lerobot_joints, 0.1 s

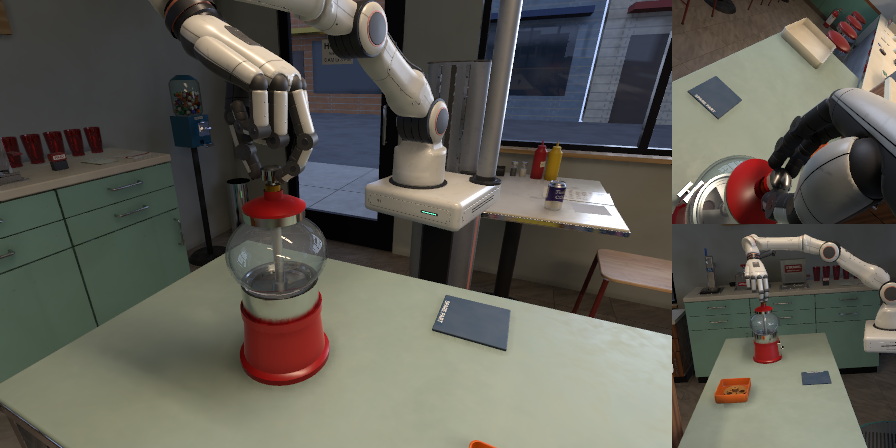R joints 1 49 39 -16 135 -160, 691 99 331, 0 0 -100, -41 91 0, 26, tips 21 42 177, 34 90 178, 9 90 178, -14 57 93, -30 55 84. Torso joints 589. Base. Camera 1019 505 450, -70 -61 -38, -65 76 -1
{"j1.pos": 1.2, "j2.pos": 49.1, "j3.pos": 38.9, "j4.pos": -15.8, "j5.pos": 135.0, "j6.pos": -160.1, "grip.pos": 19, "thumb_x.pos": 21.4, "thumb_y.pos": 42.2, "thumb_z.pos": 177.0, "index_x.pos": 33.6, "index_y.pos": 89.7, "index_z.pos": 178.0, "middle_x.pos": 8.7, "middle_y.pos": 90.3, "middle_z.pos": 177.6, "ring_x.pos": -13.9, "ring_y.pos": 57.1, "ring_z.pos": 93.5, "little_x.pos": -30.0, "little_y.pos": 55.5, "little_z.pos": 84.4, "t1.pos": 588.6, "forward.pos": 0.0, "left.pos": 0.0, "turn_left.pos": 0.0}

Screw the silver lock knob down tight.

{"j1.pos": 1.2, "j2.pos": 49.1, "j3.pos": 38.9, "j4.pos": -15.8, "j5.pos": 135.0, "j6.pos": -160.1, "grip.pos": 6, "thumb_x.pos": 23.4, "thumb_y.pos": 68.2, "thumb_z.pos": 168.0, "index_x.pos": 31.6, "index_y.pos": 78.7, "index_z.pos": 174.0, "middle_x.pos": 8.7, "middle_y.pos": 78.3, "middle_z.pos": 172.6, "ring_x.pos": -13.9, "ring_y.pos": 57.1, "ring_z.pos": 89.5, "little_x.pos": -30.0, "little_y.pos": 55.5, "little_z.pos": 80.4, "t1.pos": 588.6, "forward.pos": 0.0, "left.pos": 0.0, "turn_left.pos": 0.0}
